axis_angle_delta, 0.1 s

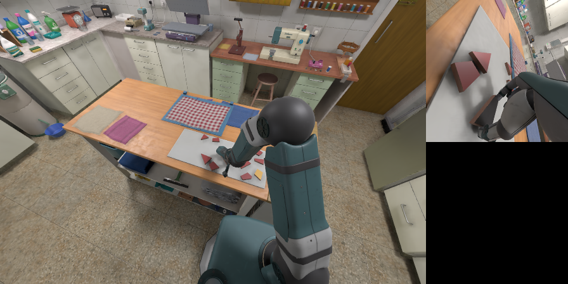R 459 281 29, 32 -16 -93, 49 87 2, 40, tips 15 7 125, 15 81 125, 6 43 71. Base. Head 19 53. Camera 11 198 772, 57 20 -80, 33 -94 0

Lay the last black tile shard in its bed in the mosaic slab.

position: 0.0 0.0 1.2; gripper: 2.5; thumb: 0.0 0.4 0.0; index: 0.0 -0.3 0.0; middle: 0.0 0.0 -0.2
base: 0.0 0.0 0.0
